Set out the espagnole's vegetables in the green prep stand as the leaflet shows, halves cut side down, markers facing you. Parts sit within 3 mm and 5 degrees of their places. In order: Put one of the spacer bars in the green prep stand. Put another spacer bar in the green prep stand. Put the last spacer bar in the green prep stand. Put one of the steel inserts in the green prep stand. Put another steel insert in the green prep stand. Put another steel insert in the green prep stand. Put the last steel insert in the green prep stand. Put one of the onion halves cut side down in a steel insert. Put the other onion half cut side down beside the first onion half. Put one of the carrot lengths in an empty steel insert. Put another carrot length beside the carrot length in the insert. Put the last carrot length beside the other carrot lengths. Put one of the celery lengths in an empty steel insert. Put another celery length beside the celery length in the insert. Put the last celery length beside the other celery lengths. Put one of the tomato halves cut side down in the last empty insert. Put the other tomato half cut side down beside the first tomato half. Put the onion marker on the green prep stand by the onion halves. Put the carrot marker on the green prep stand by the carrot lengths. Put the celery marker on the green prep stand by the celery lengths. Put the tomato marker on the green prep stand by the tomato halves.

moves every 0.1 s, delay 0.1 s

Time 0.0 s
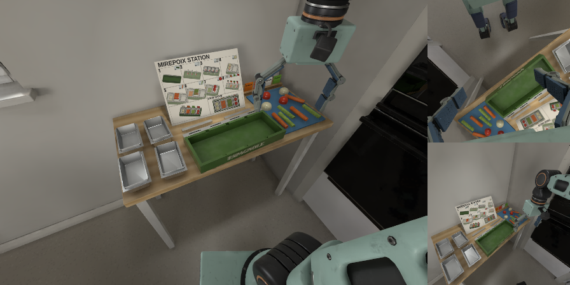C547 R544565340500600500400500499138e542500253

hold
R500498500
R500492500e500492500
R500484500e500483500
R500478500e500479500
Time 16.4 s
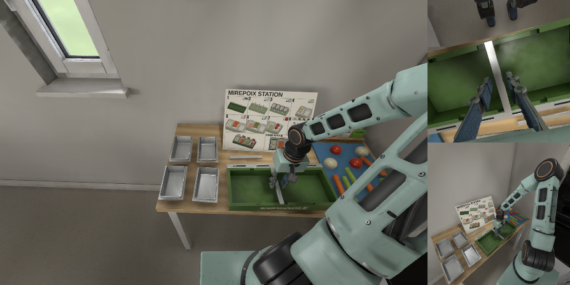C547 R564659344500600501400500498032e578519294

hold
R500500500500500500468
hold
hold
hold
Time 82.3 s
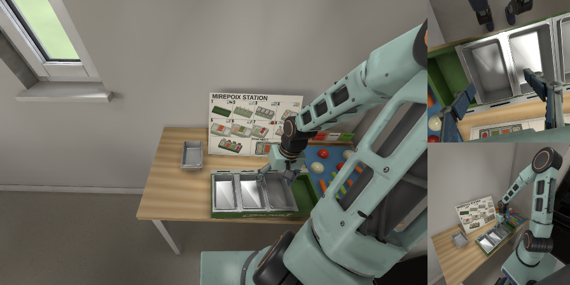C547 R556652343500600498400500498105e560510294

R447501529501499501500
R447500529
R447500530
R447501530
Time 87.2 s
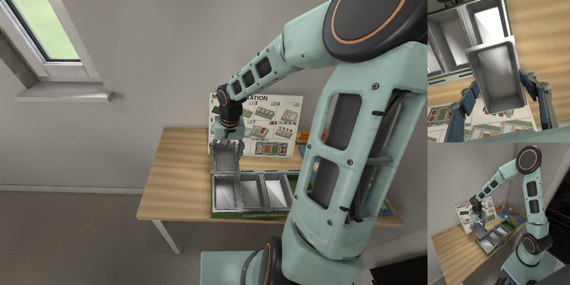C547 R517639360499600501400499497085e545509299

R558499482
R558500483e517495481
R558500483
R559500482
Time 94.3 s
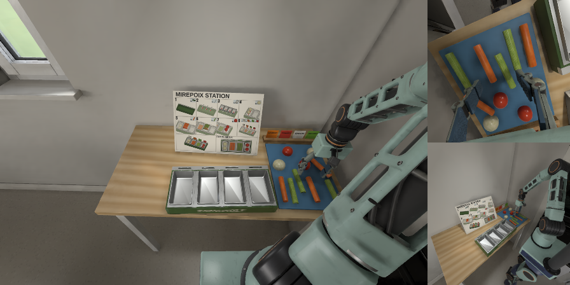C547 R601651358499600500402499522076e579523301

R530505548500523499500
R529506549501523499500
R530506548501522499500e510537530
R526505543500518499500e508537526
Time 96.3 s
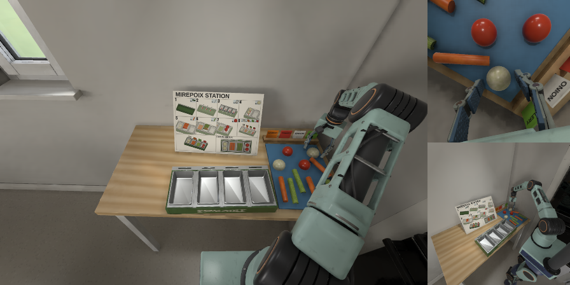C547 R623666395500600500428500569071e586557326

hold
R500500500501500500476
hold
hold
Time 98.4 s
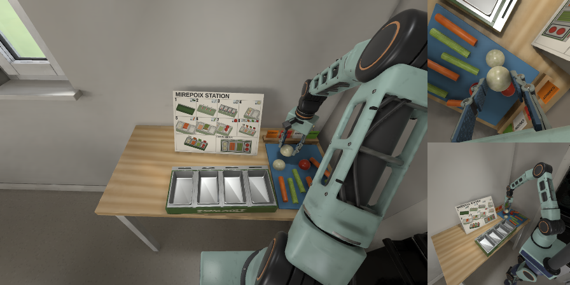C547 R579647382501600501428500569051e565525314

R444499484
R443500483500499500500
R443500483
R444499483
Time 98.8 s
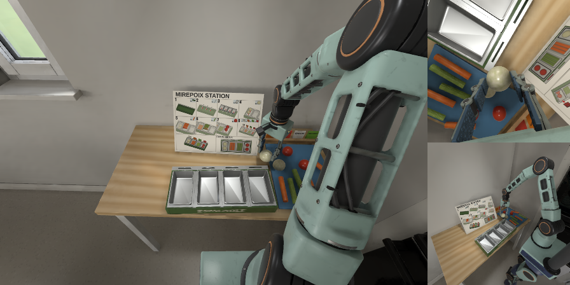C547 R553648374501600501427500569051e553517311

R444500483e479493495
R444500484499500501500
R444499484
R443500484
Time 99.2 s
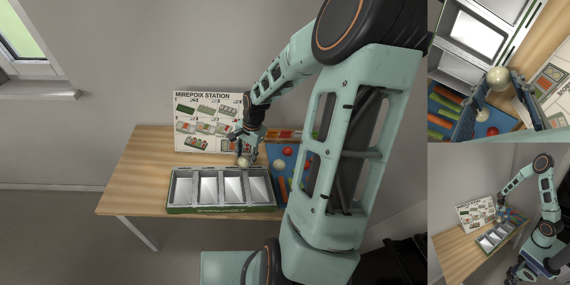C547 R528647367501600500427500569051e542514309

R444500483
R444500483500499501500
R445500484
R445500484
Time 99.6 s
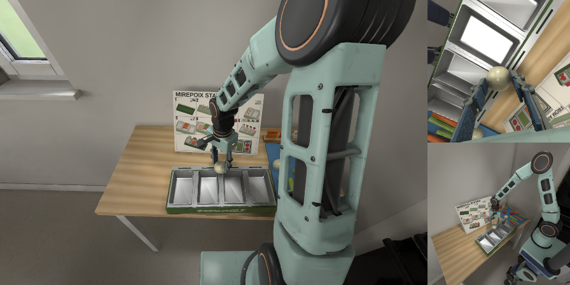C547 R503647359500600500427500568051e530512307

R444500484
R444500484e477504502
R449502485e478506504
R457506487e479508504
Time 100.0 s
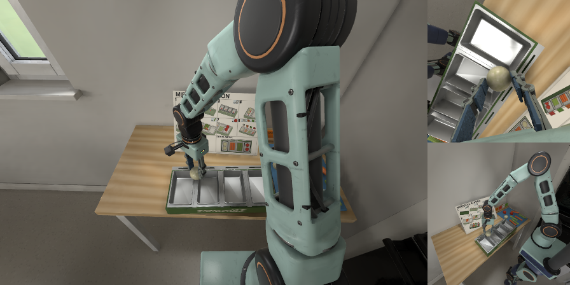C547 R479648352500600500427500568051e519513307

R472510491e484508506
R486511496
R496507499
R499502500500500500500
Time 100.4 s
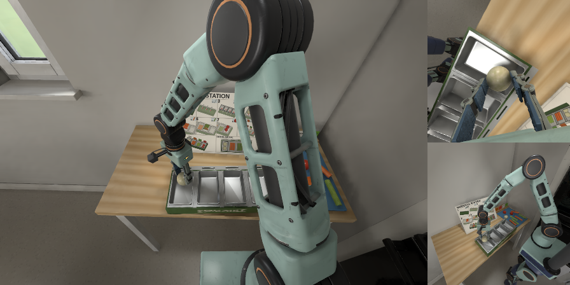C547 R468652349500600500427500568051e511517309

hold
hold
R498505502
R496511503
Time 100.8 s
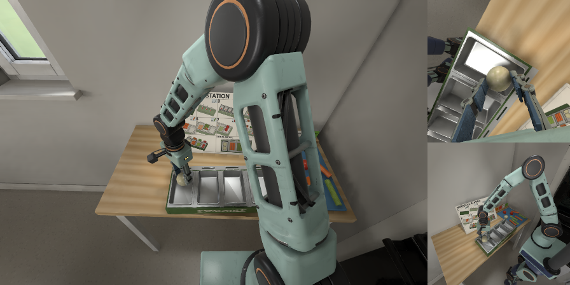C547 R468652349500600500427500568051e511517310

R497517502
R499520500
R500519500
R500516500
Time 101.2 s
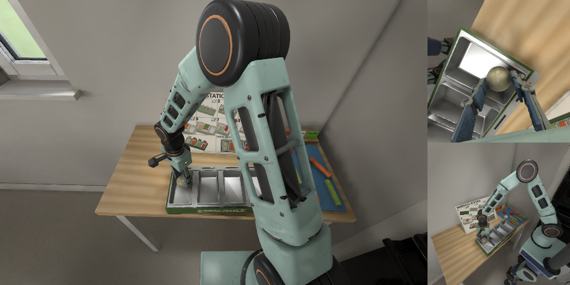C547 R466661349500600500427500568051e507522315

R500511500
R500507500
hold
hold
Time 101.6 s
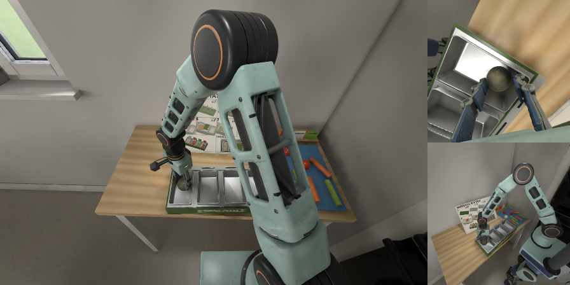C547 R466665349500600500427500568051e505524316

hold
R500500500500500500510
R500500500500500500504
R500498500
R500490500
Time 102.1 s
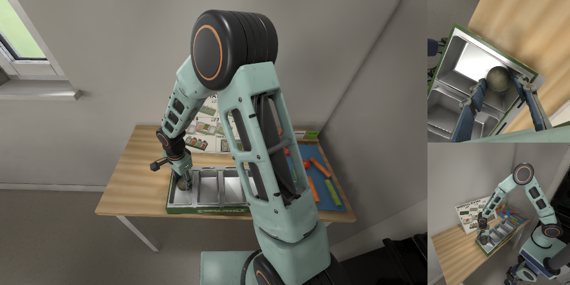C547 R466664349500600500427500568056e505524316

R501481500
R502475500
R506475501500500500520
R518482505500497500500
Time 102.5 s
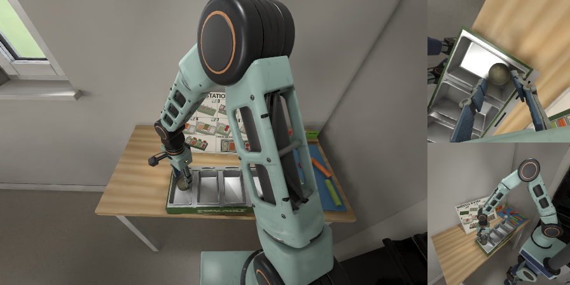C547 R467656350500600500427500568056e508520312

R533489508499494500500
R546495511499487500500
R552498513500480500500e536496503
R556500513500476500500
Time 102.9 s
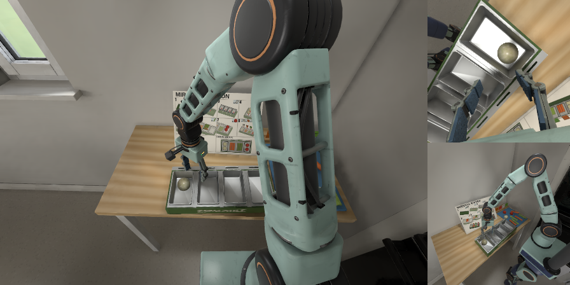C547 R483651353500600500417500556076e518515310

R556500513500474500500
R556500514500473500500
R555500514500473500500
R556500513500473500500
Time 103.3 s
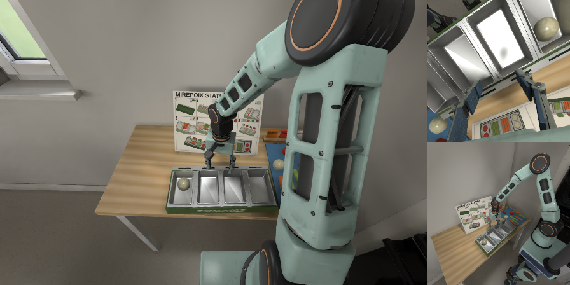C547 R508651360500600500402499519076e535514311

R556500513500473499500
R555501513500473499500
R556501514500473500500
R556500514500474500500
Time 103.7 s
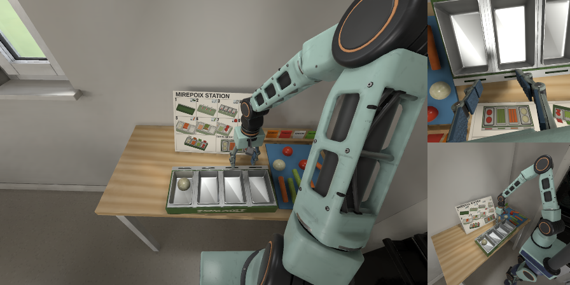C547 R533651366500600500402500478076e551516310

R556500514500474500500e538512496
R555500514501473500500e538514495
R556501514501474499500e535514495
R551502512501480499500
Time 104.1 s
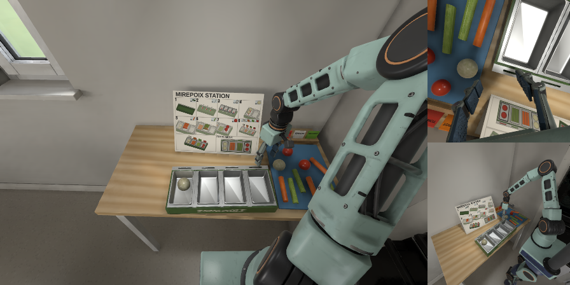C547 R558651372499600500419499441076e568521309

R545505511500486499500
R533508508500492499500
R518510505500497500500
R507507502
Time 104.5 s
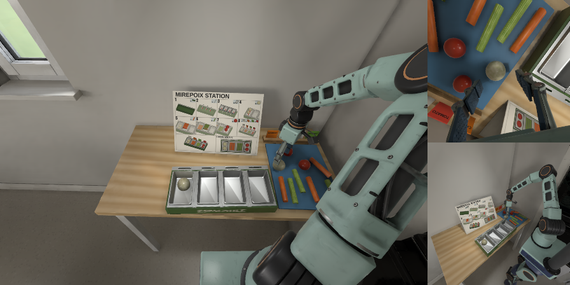C547 R575654376499600499432499427076e579528308

R502503500501500499500
hold
hold
hold
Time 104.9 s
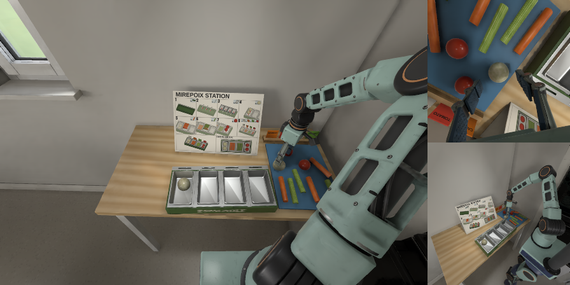C547 R577655376500600500432500427076e580529309

hold
R499508500500500500495
R500516501
R500520501
R500519500500500500500
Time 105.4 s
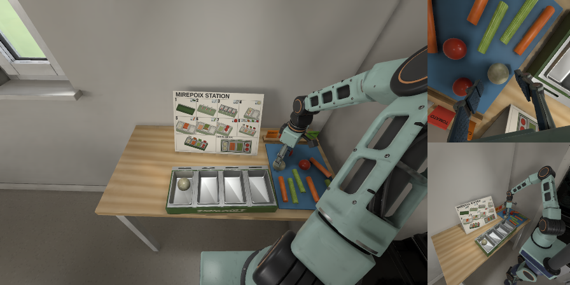C547 R577659376500600500432500427071e580531311

R500516499
R500511500
R500506500
hold
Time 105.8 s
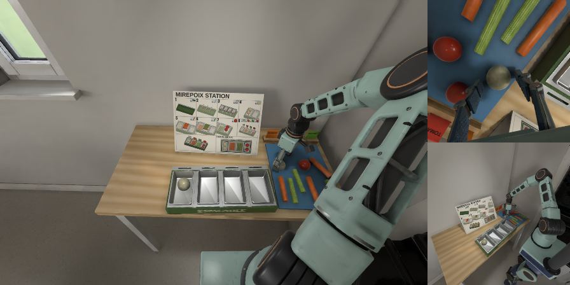C547 R577666376500600500432500427071e581535314

hold
R500500500500500500476
hold
hold
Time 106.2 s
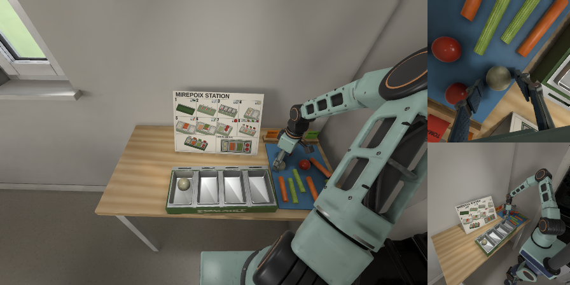C547 R577666376500600500432500427064e581535314

hold
hold
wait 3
R499489500
R497476499
